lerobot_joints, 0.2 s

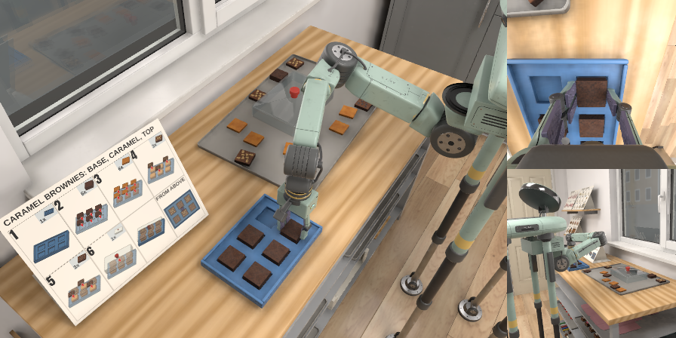R joints 5 107 -88 107 -73 87 24, 529 367 40, 0 0 -100, -98 21 0, 49. Torso joints 610. Base. Camera 340 1008 989, 29 -61 -74, -90 -43 0
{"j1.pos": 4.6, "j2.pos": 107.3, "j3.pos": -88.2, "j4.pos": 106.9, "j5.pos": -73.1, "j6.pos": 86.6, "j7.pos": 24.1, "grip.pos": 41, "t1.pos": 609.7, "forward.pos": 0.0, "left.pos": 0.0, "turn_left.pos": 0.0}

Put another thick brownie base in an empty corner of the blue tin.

{"j1.pos": 4.6, "j2.pos": 107.2, "j3.pos": -88.4, "j4.pos": 107.0, "j5.pos": -73.3, "j6.pos": 86.4, "j7.pos": 24.1, "grip.pos": 38, "t1.pos": 609.7, "forward.pos": 0.1, "left.pos": 0.0, "turn_left.pos": 0.0}
